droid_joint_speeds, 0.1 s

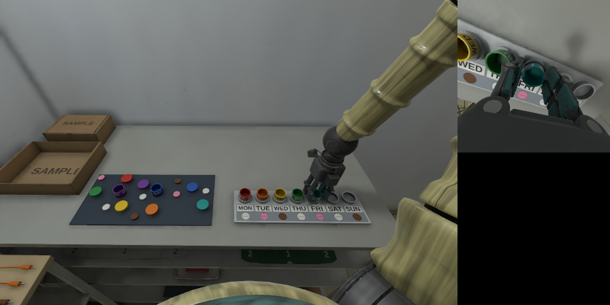R joints 161 32 -31 137 -57 -17 33, 403 -496 48, 0 0 -100, -32 -95 0, 45. Torso joints 634. Base. Head -24 42. Camera 126 -35 639, 67 -30 -67, -41 -91 0

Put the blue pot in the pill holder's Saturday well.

[0.07, 0.00, -0.01, 0.01, 0.03, -0.06, -0.03, 0.54, 0.001, 0.000, 0.000, 0.00, 0.00, 0.00]
